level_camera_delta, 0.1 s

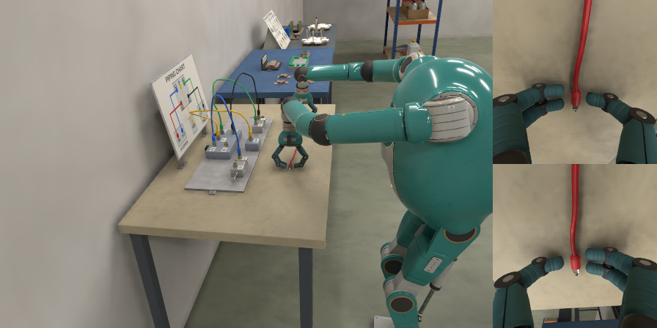R 216 753 1826, 4 98 21, -97 -1 23, 28, tips 0 -23 129, 12 21 129, -12 22 131. L 106 753 1338, -6 98 -21, 97 1 -22, 28, tips 0 23 129, 12 -21 129, -12 -22 130. Base. Camera 1604, -4 48 88, 100 8 0

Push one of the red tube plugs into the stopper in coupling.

R501504500500500500501t500500500i500501501m500501500 L501505500500500500501t500500500i500499502m500500500 B500500500
